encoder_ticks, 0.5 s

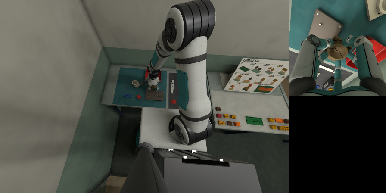R joints -24 36 126 0 17 49, 427 161 872, 0 0 -100, 91 -42 0, 48, tips 0 -31 146, 29 -9 146, 18 26 146, -19 27 146, -31 -10 146. Torso joints 768. Base. Camera -2 192 1689, 37 2 -93, 7 -100 0
1780,2459,3484,2045,2247,2604,48,0,-31,146,29,-9,146,18,26,146,-19,27,146,-31,-10,146,768,0,0,2048

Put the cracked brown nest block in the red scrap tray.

1847,2564,3244,2048,2385,2644,33,0,-11,137,4,-1,133,2,4,132,-4,4,132,-5,-1,133,768,0,0,2048
